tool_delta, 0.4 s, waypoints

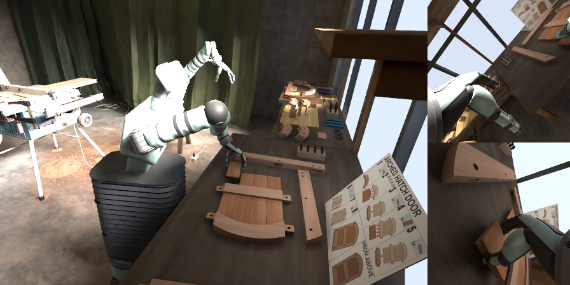R 111 608 1012, -9 90 -42, 98 0 -21, 53, tips 13 6 104, 18 72 105, 3 73 105. L 65 294 1472, 0 100 0, -93 0 37, 81, tips 13 10 103, 18 -89 104, 3 -90 105. Base. Camera 641, 1 43 90, 100 -1 0

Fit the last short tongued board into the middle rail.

R508504517500500500485t501528495i499482498m501490498 L500500500 B500500500
